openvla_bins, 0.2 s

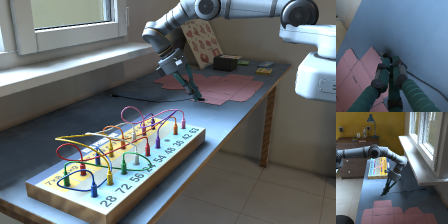R 114 -62 1287, 56 78 26, -45 55 -70, 8. Camera 430, 0 -94 -35

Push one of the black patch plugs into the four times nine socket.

119 107 100 102 109 134 0
